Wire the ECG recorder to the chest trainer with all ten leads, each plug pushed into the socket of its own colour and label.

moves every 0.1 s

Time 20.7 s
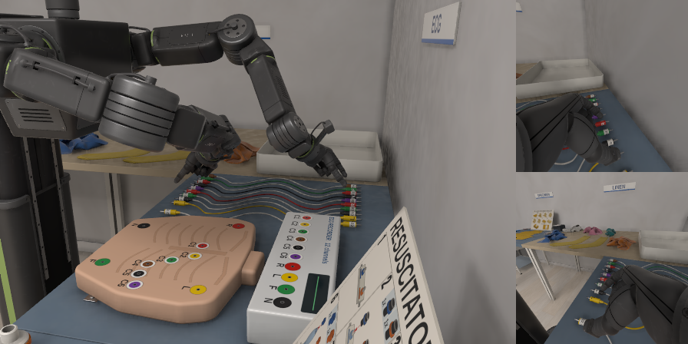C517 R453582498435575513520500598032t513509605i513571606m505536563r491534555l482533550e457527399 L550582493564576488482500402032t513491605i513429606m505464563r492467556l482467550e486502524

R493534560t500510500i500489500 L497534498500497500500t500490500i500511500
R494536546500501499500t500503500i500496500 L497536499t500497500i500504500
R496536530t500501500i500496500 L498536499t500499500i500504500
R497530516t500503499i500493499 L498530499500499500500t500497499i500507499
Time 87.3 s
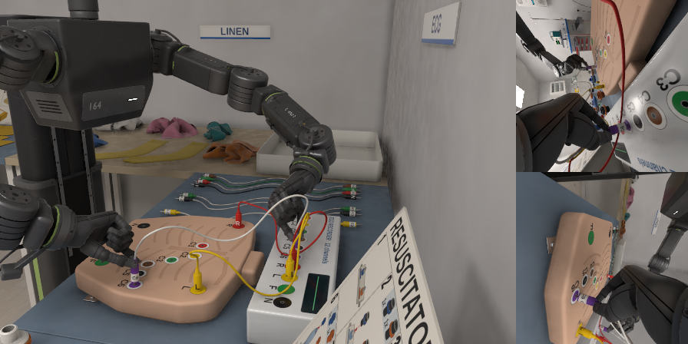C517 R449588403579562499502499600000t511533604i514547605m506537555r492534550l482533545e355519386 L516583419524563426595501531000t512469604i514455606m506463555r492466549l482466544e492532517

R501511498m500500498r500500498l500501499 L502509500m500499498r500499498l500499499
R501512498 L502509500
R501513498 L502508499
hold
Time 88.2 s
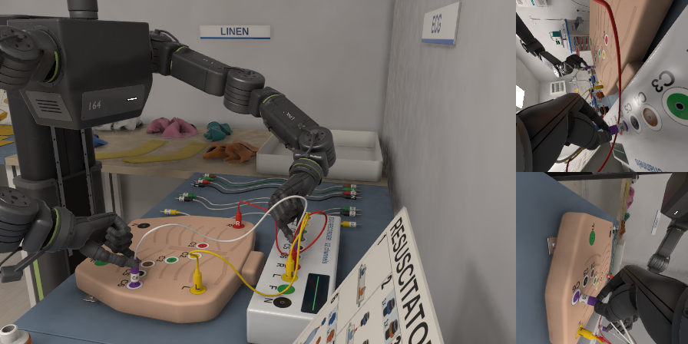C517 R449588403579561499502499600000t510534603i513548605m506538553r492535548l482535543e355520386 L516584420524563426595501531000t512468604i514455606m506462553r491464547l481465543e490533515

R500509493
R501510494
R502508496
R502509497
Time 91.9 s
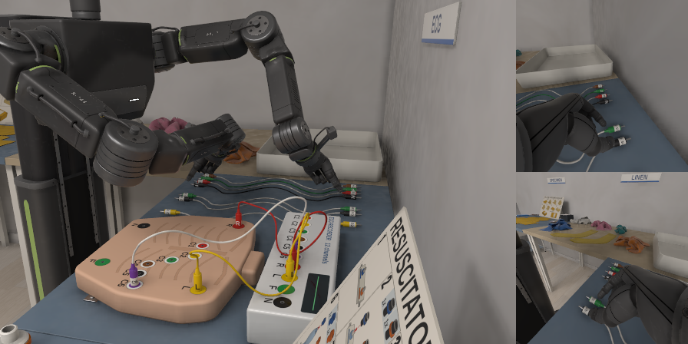C517 R454590519440580503506501600009t513524605i513555605m505537562r491534555l482533550e441550432 L549590501560579485486492401010t513477604i513445605m506464563r491466555l482467550e500502531

R499531512 L506527502508509492500e501534495
R499524505501501504500 L503521500e501527497
L500513500e500518500
R499507500
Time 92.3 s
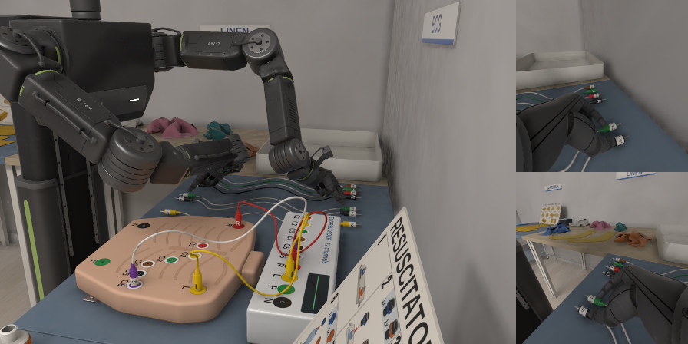C517 R454598522434575504507501600009t513524605i513555605m505537562r491534555l482533550e440555438 L552598501563576486478500402010t513477604i513445605m506464563r491466555l482467550e500511530

hold
hold
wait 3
R498500499 L499499499
R498500498 L498499498
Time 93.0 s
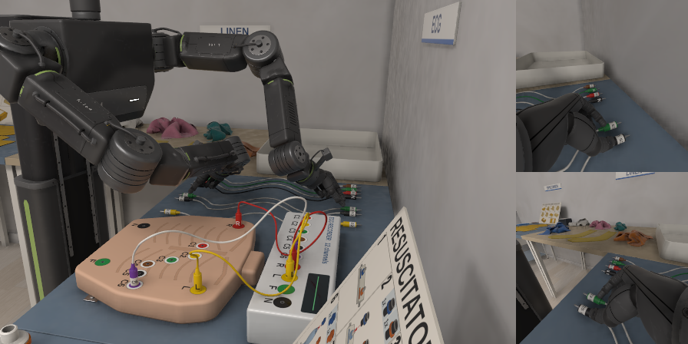C517 R454599522434575504507500600009t513524605i513555605m505537562r491534555l482533550e440555438 L552598501564576486478500402010t513477604i513445605m506464563r491466555l482467550e500511530

hold
hold
hold
hold
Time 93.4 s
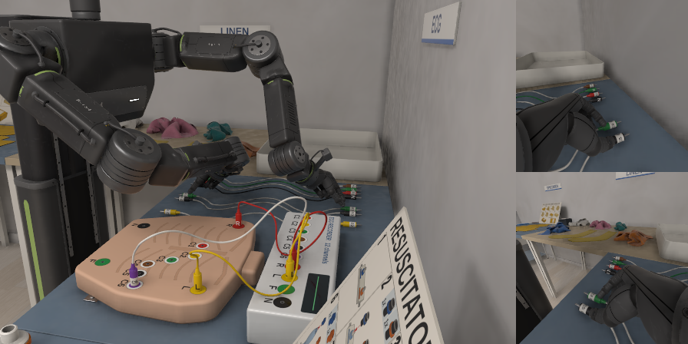C517 R454599522434575504507500600009t513524605i513555605m505537562r491534555l482533550e440555437 L551598501564576486478500402010t513477604i513445605m506464563r491466555l482467550e500512530

R493508499500506499500 L504507497500498499500e499516499
R488515498500511499500 L508516496500496499500e497527497
R489520497501511500500 L508521496500496499500e496532497
R492518498 L504519498e497529498
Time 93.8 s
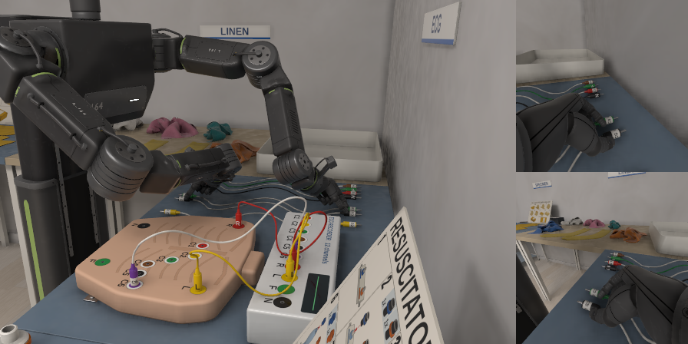C517 R451604521435576511517500599009t513524605i513555605m505537562r491534555l482533550e436558434 L554603500564575488481500402010t513477604i513445605m506464563r491466555l482467550e500518529

R496513499 L501513500
hold
hold
hold
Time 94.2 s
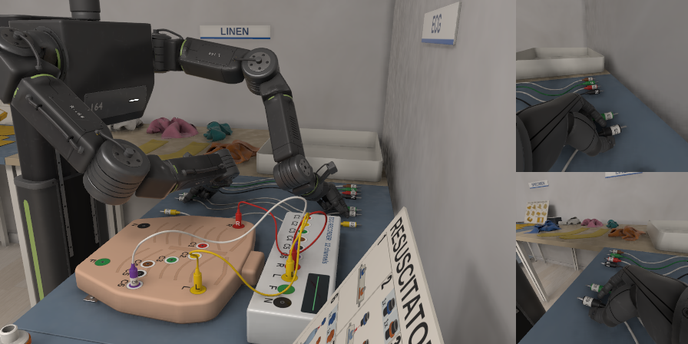C517 R451606521436575512518500598009t514524605i513555605m505537562r491534555l482533550e435559433 L554605500565575488482500402010t514477604i513445605m506464563r491466555l482467550e499522530

Lt499499500
Rt498500500 Li500500501
Rt498505500i500496500 Lt499495500i500503500
Li500504500
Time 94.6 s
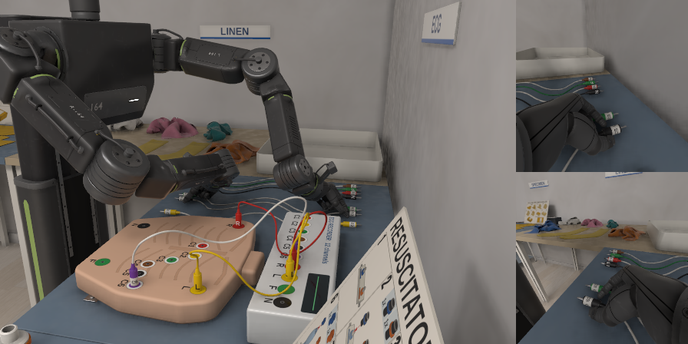C517 R451606521436575512518500598007t514525605i513554605m505537562r491534555l482533550e435559433 L554605500565575488482500402007t514475605i513446605m506464563r491466555l482467550e499522530

Rt498506500i500495500 Lt499495500i500505500
Rt498506499i500495500 Lt499495500i500505500
Rt498506499i500495500 Lt499495500i501505500
Rt498503499i500498499 Lt499497499i500504499
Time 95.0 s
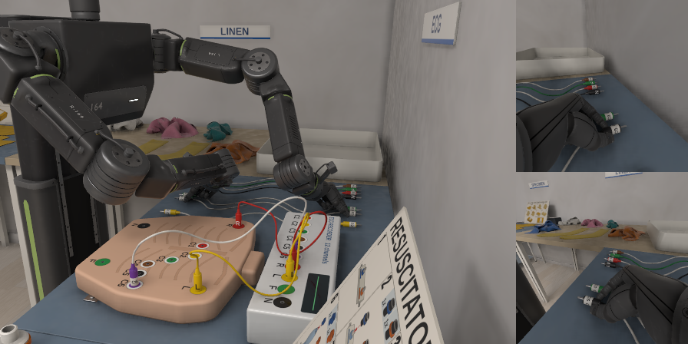C517 R451606521436575512518499598002t514529605i513551606m505537562r491534555l482533550e435559433 L554605500565575488482500402003t514472605i513450606m506464563r491466555l482467550e499522530

Rt500510497i502491497m500500499r500500499l501500499 Lt500489496i502511496m500500498r500500499l500500499
Rt501517493i503484493m500500497r500500497l501500498 Lt501482492i503518492m500500497r500500497l501500498
Rt501522491i504479491 Lt501479491i504520491
Rm500500497l501500498 Lt501479491i504520491m500500497l501500498
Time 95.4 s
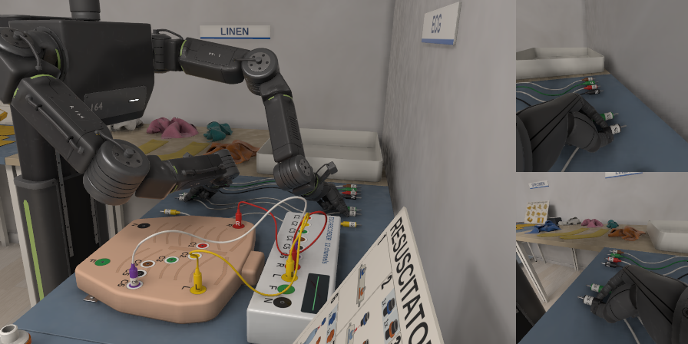C517 R451606521435575512518499598000t514530604i513550605m505537560r491534553l482533548e435560434 L554606500565575488482500402001t514470604i513451605m506463560r491466553l483467548e499522530

Rt501520492m500500497r500500498l501500498 Lm500500497r500500498l501500498
Rr500500498 Lr500500498
Rm500500497r500500498l500500498
Lt501480492m500500497r500500498l500500498
Rm500500498r500500498l500500498
Rm500500498r500500498
Lm500500498r500499498l500499499
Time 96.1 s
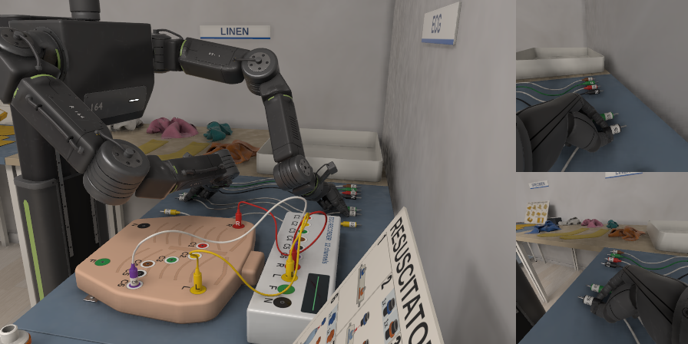C517 R451606521435575512518499598001t514530604i513550605m505537555r492534549l482533545e435560433 L554606500565575488482500402001t514470604i513451605m506463555r492466550l482467545e499522530

Rm500500498r500501498l500501499
Rt501519492i504481492m500500498l500501499 Lt501481492i503519492m500499498r500499498l500499499
Rt501517493i503483493 Lt501483493i503517493l500499499
Rt501515494i503485494r500501499l500501499 Lt500487496i501513495r500499499
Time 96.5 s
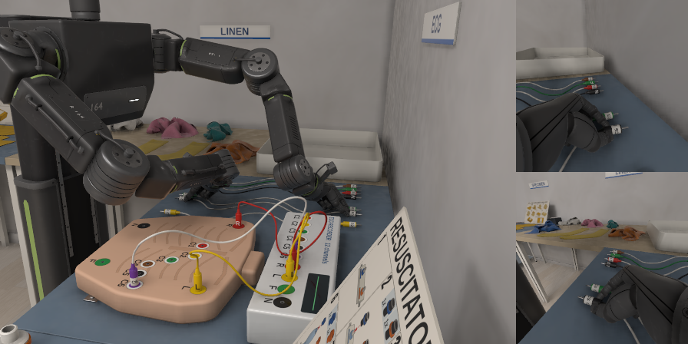C517 R451606521435575512518499598001t514530604i513550605m505537553r492535548l482534544e435560433 L554606500565575488482500402001t514470604i515451606m506462553r492465548l482466544e499522530

R499500500i503486495 L499498500t500487495i499514494l500499499
R499498500t500514495 L499496500
R499492499t500513495i502487495r500501499l500501499 L499491500i502513495r500499499
R499484498t500510497i501489496 L499484500t501491497i502509497
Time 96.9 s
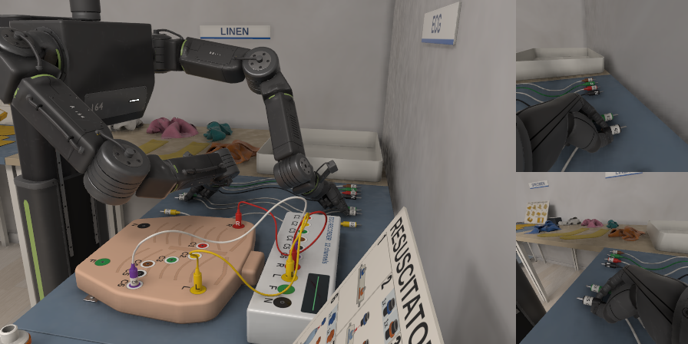C517 R451605521436575512518500598001t514530604i515550606m505537553r492536547l482535543e435559433 L554604500565575488482500402002t513471604i513451605m506462553r492464547l482465543e500521530

R499470494t500506498i499493497 L499473501t501494499i501505499
R500456488499500499500t500505499i499494498m500500501r500500501l501500501 L498461501499499501500m500500502r500500501l500500501
R502444475498500494500t501506498m500500502r500500502l501499502e504469468 L497450500495494505500r500501502
R502438462497500488500t501508498i501492498e500460456 L494443497490488509500i501507497m500501502l500501502e503456514
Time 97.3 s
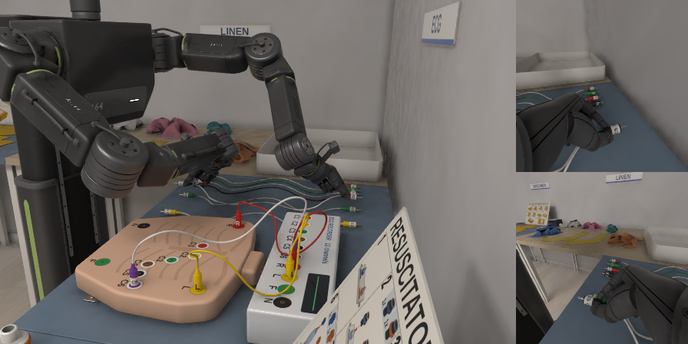C517 R452591516438578511518500598001t514530605i513551605m505537554r492536548l482535544e436554427 L554592500563577488485497401002t514471605i513450606m506462554r492465548l482465544e501513533

R502439448496500483500t501509497i501491497m500500501e492456447 L491443491485482513500t501493498i501509497e500455509
R500444438496499480500t501510497i502489497m500500499r499500499l500500499e482456442 L487447484482479516500t501491497i501509497l501500500e497459503
R498452431495499477500t501511497i502488496 L484453477480476519500t501490497i501510497m500499499r499499499e494466499
R497459427494499476500t501512496i502487496l500501499 L481458472478475520500t501489496i502511496l500499499e493471492
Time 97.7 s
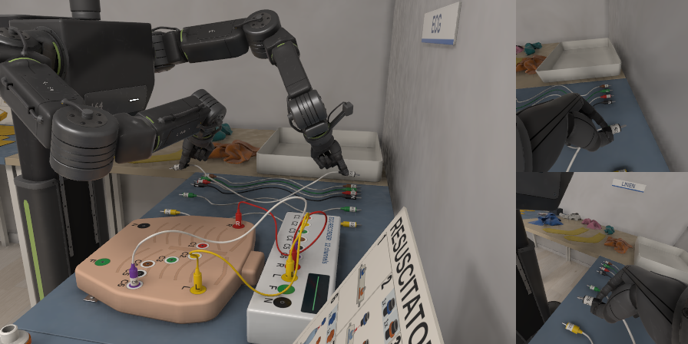C517 R453574496458591508519500598001t514530605i513550605m505537553r491536548l482534543e432540409 L550576495552584485510477403002t514471605i513450606m506463554r492464548l482465544e501499536

R495465424494499476500 L479463467477475521500t501488496i502513496m500499498e493478488
R494471422494499476500 L477468463477474521500r500500499l500500499e492484485
R493476421494499475500m500501499 L476473459477474521500l500500499e492490482
R492481421493500475500 L476477456477474521500i502512495e493496481
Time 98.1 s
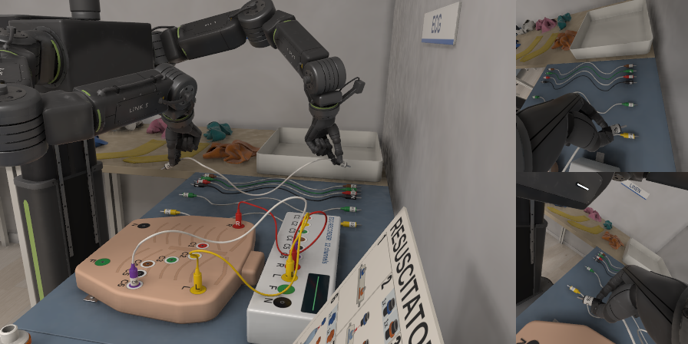C517 R453565471485599502518500598001t514530605i513550606m505538553r491536547l482535543e414529392 L543566483538589476543460419002t514471605i513451606m506462553r491464547l482465543e498492532

R492485422493500475500 L475482454477474521500e495503482
R491490424493500475500 L475486453476474521500e497508485
R491494427493499475500 L474490452476474521500e500515488
R490498429493499476500 L474493451476473521500
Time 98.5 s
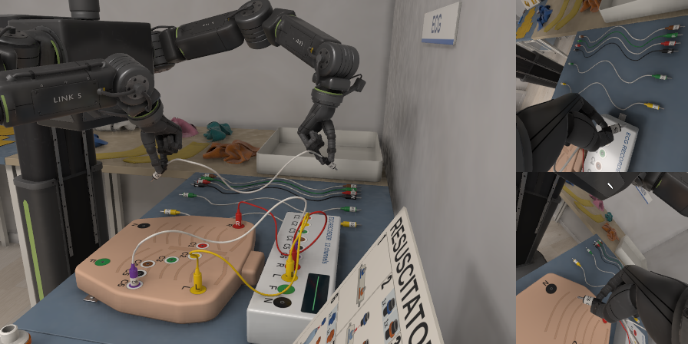C517 R452562447513599496519501598001t514530605i513550606m505538552r491536547l482535543e388523383 L534562467527589463573456447002t514471605i513451605m506462553r491464547l481465543e497493528

R490501433493500476500 L475497450476473521500
R490505437493500476500 L476500450477473521500
R490509442493500475500 L476504451477474521500
R491513447493500475500 L477508452476474521500
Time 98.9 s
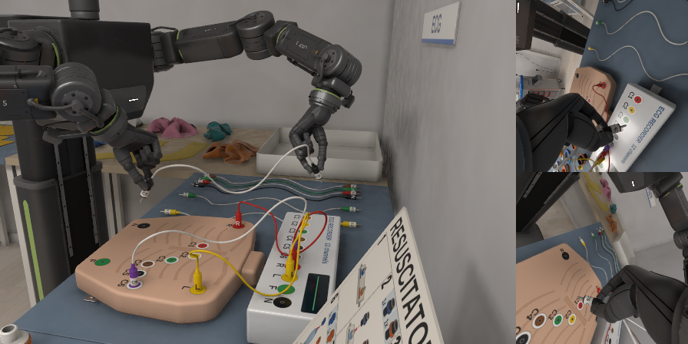C517 R450563426540591491519502598001t514530605i513550606m505538552r491536547l482535543e363517383 L527562450521583448592465482002t514471605i513451605m506462553r491464547l481465543e498500526

R491518454493500475500 L478513453476473521500
R492523460493500475500t502511497i502489496r500501499 L480518455476473521500
R493529469493500476500t502512496i502488495 L482524459477474521500
R494535477494500478500t502510497i502490496 L485529464478475519500
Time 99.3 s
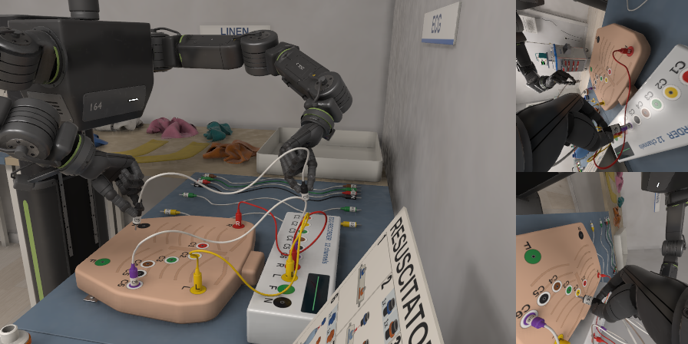C517 R449571413563576486519502598001t515530605i513550605m505538552r491536547l482535543e350512387 L520567435520572434598487516002t514471605i513451605m506462553r491464547l481465543e499510527

R495539486495501483500t501509497i502491497 L489533473483480515500
R496540493495501489500t500508498i501493498 L493535482488486510500
R496534498497501494500t500509497i501491497 L495530490
R497525501t500510496i501490496 L497524496
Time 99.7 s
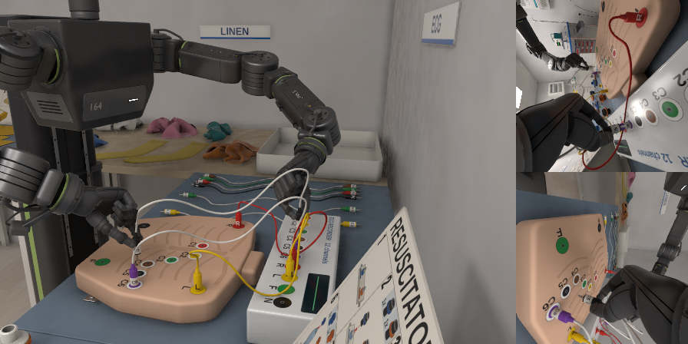C517 R448582410572567483520503598002t515530605i513550605m505538552r491537547l482535543e349513388 L518577428523566428595500531002t514471605i513451605m506462553r491464547l481465543e498523527

R498514502499500499500t500509497i501491497 Lt501492497i501508497
Rt500505498i501495498m500499501r500499501 Lt501495499i501505499m500500501l501500501
Rm500499502l500499501 Lm499501502r500500501
R499500501m500499503r500499502 Lr500500502l501501502
